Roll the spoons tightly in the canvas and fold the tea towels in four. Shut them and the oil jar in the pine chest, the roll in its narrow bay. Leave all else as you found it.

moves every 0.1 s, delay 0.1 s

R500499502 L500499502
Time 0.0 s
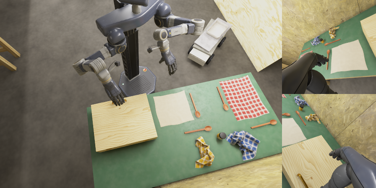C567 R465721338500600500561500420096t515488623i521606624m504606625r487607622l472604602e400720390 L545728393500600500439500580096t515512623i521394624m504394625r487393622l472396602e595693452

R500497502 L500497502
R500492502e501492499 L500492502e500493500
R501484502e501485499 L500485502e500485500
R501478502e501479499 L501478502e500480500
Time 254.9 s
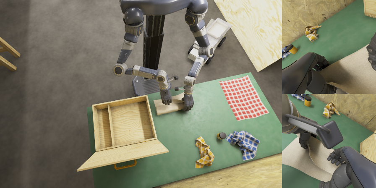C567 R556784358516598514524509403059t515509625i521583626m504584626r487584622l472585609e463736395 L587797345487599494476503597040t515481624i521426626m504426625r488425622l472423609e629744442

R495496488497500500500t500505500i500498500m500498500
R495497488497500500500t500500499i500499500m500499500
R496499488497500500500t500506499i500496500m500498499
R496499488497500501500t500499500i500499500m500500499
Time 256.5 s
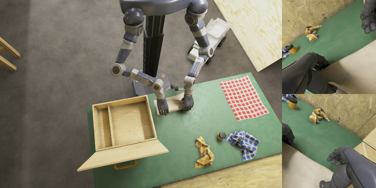C567 R548785336515599500524497403056t515511624i521582625m504582625r487583622l472585609e461732392 L587797345487599494476503597041t515481624i521426626m504426625r488425622l472423609e629744442

R499500500
hold
hold
hold
R500501502
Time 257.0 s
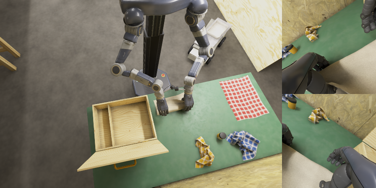C567 R548785335515599500524497403056t515511624i521582625m504582625r487583622l472585609e461732392 L587797345487599494476503597041t515481624i521426626m504426625r488425622l472423609e629744442

R500503502
R500505501
R500506501e502499499
R500507501
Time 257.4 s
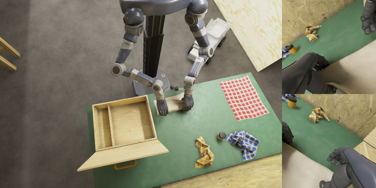C567 R548787335515599500524497403056t515511624i521582625m504582625r487583622l472585609e461733393 L587797345487599494476503597041t515481624i521426626m504426625r488425622l472423609e629744442

R500507501
R500507502
R500507501
R500507501499500501500
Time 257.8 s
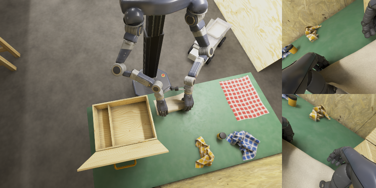C567 R548790335515599500524497403056t515511624i521582625m504582625r487583622l472585609e462733394 L587797345487599494476503597041t515481624i521426626m504426625r488425622l472423609e629744442

R500507501
R500507501
R500507501
R500507502
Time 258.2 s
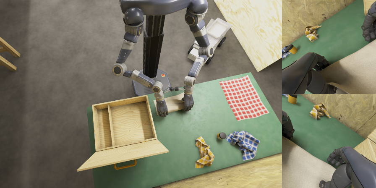C567 R548794335514599500524496403056t515511624i521582625m504582625r487583622l472585609e463735394 L587797345487599494476503597041t515481624i521426626m504426625r488425622l472423609e629744442

R499508501
R500507501
R500504501
R500502500t499501501
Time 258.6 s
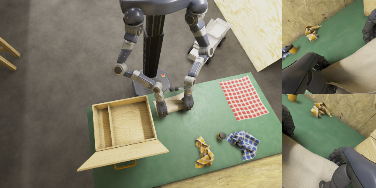C567 R548797336514599500524496403057t516510624i521582625m504582625r487583622l472585609e463736395 L587797345487599494476503597041t515481624i521426626m504426625r488425622l472423609e629744442

hold
Rt499502500 Lt500500501
Rt499502500
Rt499503500i500499500m500499501r500498500l500498500
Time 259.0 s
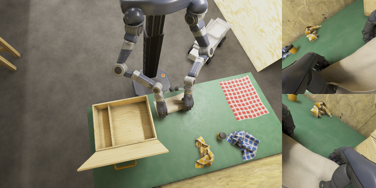C567 R548797335514599500524496403056t515511625i521582625m504582625r487583622l472585609e463736395 L587797345487599493476503597041t515481625i521426626m504426625r488425622l472423609e629744442

Rt500504500i500497500m500499500r500494500l500494500 Lt500499500
Rt501510499i500494500m500497500r500494500l500494500
Rt501515498i500492499m500495499r500494500l500495500
Ri500492499r500495500l500497500
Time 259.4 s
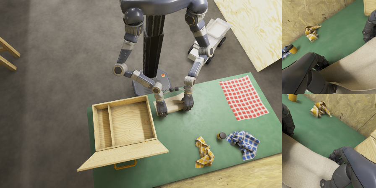C567 R548797335514599500524496403045t516518624i521578625m504580625r487578622l472579609e463736395 L587797345487599494476503597040t515481625i521426626m504426625r488425622l472423609e629744442

Rm500495500r500494500l500496500
Rt500504500r500494500l500496500
Rt499501500i500498500m500498500r500497500l500498500
Rt499496500i500502500m500501500r500502500l500503500
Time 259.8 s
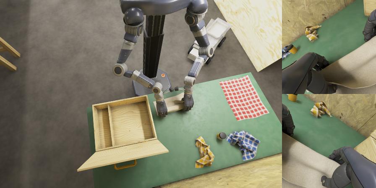C567 R548797335514599499524496403037t516522624i521574625m504575625r487574622l472575609e463736395 L587797345487599494476503597040t515481625i521426626m504426625r488425622l472423609e629744442

Rt499494500i500504500m500503500r500505499l500506500
Rt499493501i500504501
Rt500496501
Rt500499500i500499500m500499500r500499500l500499500
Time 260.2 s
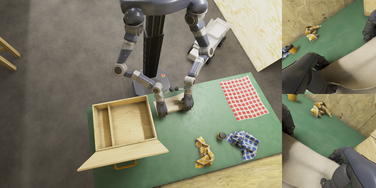C567 R548797335514599500524496403047t515516624i521578625m504578625r487578621l472580609e463736395 L587797345487599494476503597040t515481625i521426626m504426625r488425622l472423609e629744442

Rt500501500l500499500
Rt500503500i500497500m500497501r500497500l500498500
Rt500506499i500498500m500499500r500495500l500495500
Rt501512499i500495500m500498500
Rt501515498i500493499m500497499r500495500l500495500
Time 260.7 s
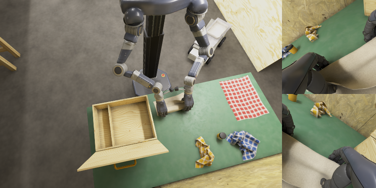C567 R548797335514599500524496403041t515519624i521575625m504576625r487575621l472576609e463736395 L587797345487599494476503597040t515481625i521426626m504426625r488425622l472423609e629744442

Rt501511498i500494499
Rt500507499r500495500l500497500
Rt500505499i500497500
Rt500502500m500499500l501498500
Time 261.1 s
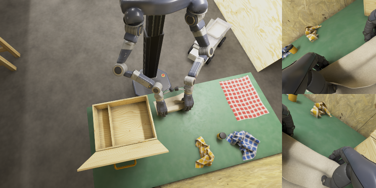C567 R548796335514599499524496403034t516524624i521573625m504574625r487572622l472573609e463736395 L587797345487599493476503597040t515481625i521426626m504426625r488425622l472423609e629744442

Rt500501500r500496500
Ri500499500l500498500 Lt500502500i500498500m500498500r500498500l500498500
Rt499501500 L500499502
L500499503t500503500i500497500m500497500r500497500l500497500
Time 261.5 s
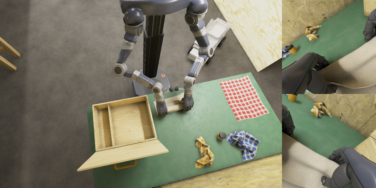C567 R548796335514599499524496403035t516522624i521572625m504574625r487571622l472570609e463736395 L587797345487599493476503597042t515481625i521425626m504425625r488424622l472422609e629744442

Rt499501500 L499500503t500503500i500497500m500497500r500497500l500497500
L499500503t500503500i500497500m500497500r500497500l500497500
L499499503t500504500i500496500m500496500r500496500l500496500
L499499503
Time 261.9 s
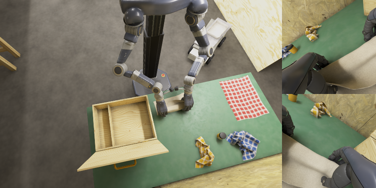C567 R548796335514599499524496403036t515522624i521572625m504574625r487570622l472570609e463736395 L587797346487599493476503597049t515485625i521421626m504421625r488421622l472418609e629745443

L499499504t500505500i500496500m500496500r500496500l500496500
hold
Rt500501500 L500500503t500505500i500496500m500496500r500496500l501498500
L499500503i500497500m500497500r500497500l501497500
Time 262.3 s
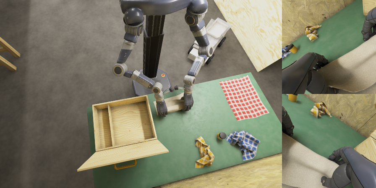C567 R548796335514599499524496403036t515522624i521572625m504574625r487570622l472570609e463736395 L587797347487599493476503597057t515489625i521417626m504417625r488417622l472414609e629745443

L499499503t500504500i500495500m500495500r500495500l500497500
L500499503t500504500i500496500m500496500r500496500l500498500
L500499503t500504500i500496500m500496500r500495500l500497499
L499499503t500505500i500496500m500496500r500496500l500496498
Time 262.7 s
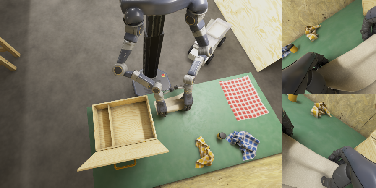C567 R548796335514599499524496403036t515521624i521572625m504574625r487570622l472570609e463736395 L587797348487599494476503597067t515494625i521412626m504412625r488412622l472411609e629745444

L499499503i500496500m500496500r500496500l500495498
L500499503t500505500i500495500m500495500r500496500l500495498
L500499503r500496500
L499500503t501505500i500496500m500495500r500495500l499495498e502499499
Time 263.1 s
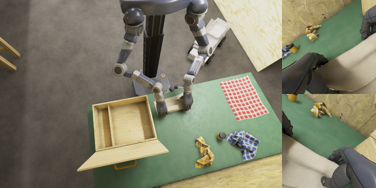C567 R548796335514599499524496403036t515521625i521572625m504574625r487570622l472570609e463736395 L586797349487599493476503597077t514499625i521407626m504407625r488407622l473407608e629746445

L499500503e502499499
L499499503t500504500i500496500m500495500r500496500l500496498e501499500
L499499503m500497500
L500499503t500504500i500496500m500496500r500496500l500496498
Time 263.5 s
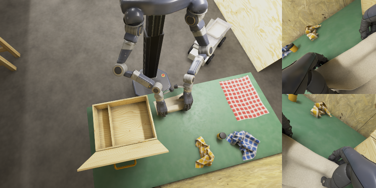C567 R548797335514599500524496403036t515521625i521572625m504574625r487570622l472570609e463736395 L586797350487599493476503597088t515505625i521402626m504401625r487401622l472402606e630746446

L500499503
L499499503
hold
L500500502
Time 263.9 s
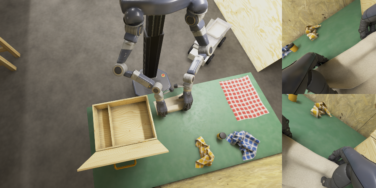C567 R548797335514599500524496403037t515521625i521572625m504574625r487570622l472570609e463736395 L586796350487599493476503597094t515508624i521398626m504399626r487398622l472399604e630746446

hold
hold
hold
L500497501
L500495501i499500500
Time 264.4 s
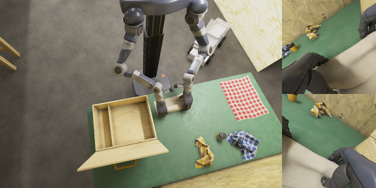C567 R548797335514599500524496403037t515521625i521572625m504574625r487570622l472570609e463736395 L586796351487599493476503597095t515508624i521398626m504398625r487398622l472399604e630746447

L500492502
L499490502
L500489501
L500489501
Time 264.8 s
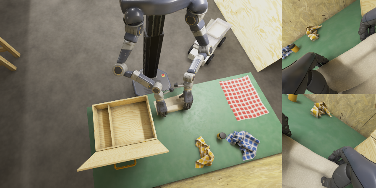C567 R548797335514599500524496403037t515521625i521572625m504574625r487570622l472570609e463736395 L586793351487599493476503597095t515508624i520398625m504398625r487398622l472399604e630746446

L500489501i501500500
L500490500
L500490499
L500490499
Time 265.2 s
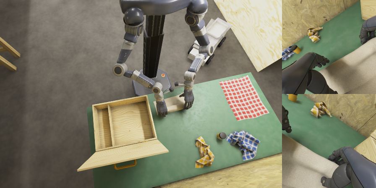C567 R548797335514599500524496403037t515521625i521572625m504574625r487570622l472570609e463736395 L586789351487599493476503597094t515508624i521399626m504398625r487398622l472399604e631745446

L500490499
L500490498e505494493
L501491498
L501494500
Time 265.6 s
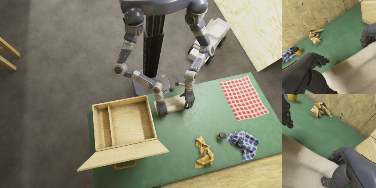C567 R548797335514599500524496403037t515521625i521572625m504574625r487570622l472570609e463736395 L586785350487599493476503597094t515508624i521399626m504398625r487398622l472399604e632743444

L500497500
hold
hold
hold
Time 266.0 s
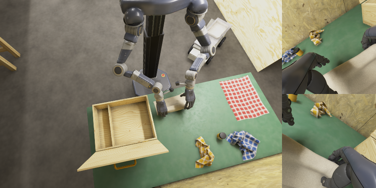C567 R548797335514599500524496403037t515521625i521572625m504574625r487570622l472570609e463736395 L586783349487599494476503597094t515508624i521399626m504398625r487398622l472399604e633743443

Lt500492500i500505500m500508500r500507500l500506503
L500500500t500488500i500508500m500512500r500511500l501509504
L500500498t500489500i500507499m500511500r500511500l501510504
L501500497t500490500m500512500r500511500l500510503
L501500498t500495500i500506499m500505500r500509500l500508501
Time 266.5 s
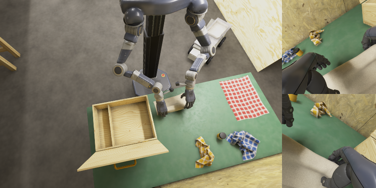C567 R548797335514599500524496403037t515521625i521572625m504574625r487570622l472570609e463736395 L586784348487599493476503597070t515495625i521408626m504412626r487411622l473410609e633742442

L500500498t500495500i500509500m500505500r500504500
L500500498t500497500i500504500m500503500r500503500l500502500
L501500498t500497500i500504500
L501501498i500501500
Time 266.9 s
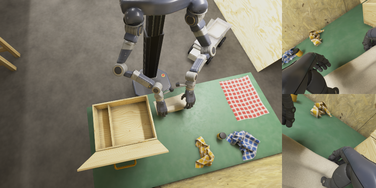C567 R548797335514599500524496403037t515521625i521572625m504574625r487570622l472570609e463736395 L587784347487599494476503597059t515490625i521415626m504417626r488416622l472415609e632742441

L500501498t500493500i500504500m500502500
L500501499t500499500i500501500m500501500
L500502499t500494499i500503499m500502499
L500502499t500503500i500500499m500499500
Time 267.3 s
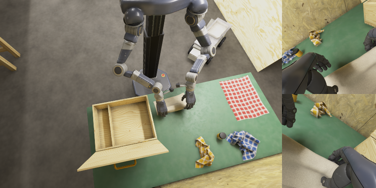C567 R548797335514599500524496403037t515521625i521572625m504574625r487570622l472570609e463736395 L587785346487599494476503597053t515486625i521418625m504419625r488417622l472415609e632742440

L500502500m500499500
L500502500i500499500
L500503500
L500502500
